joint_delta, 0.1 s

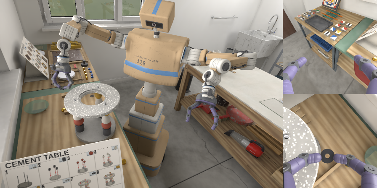R joints 125 39 -118 76 -71 15 -146, 544 -367 1073, 37 3 -93, 7 -100 0, 21, tips 0 -24 130, 0 14 131. L joints 135 66 -124 122 -53 -25 -131, 516 381 1103, 81 0 -58, 0 -100 0, 98, tips 0 58 146, 0 -57 146. Torso joints 498. Base. Camera 1132 276 1634, -78 -24 -59, -35 93 8

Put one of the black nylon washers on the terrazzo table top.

R492433512457512535462485t500503499i500496498 L500500500500500501500501t500500500i500500500 B500500500
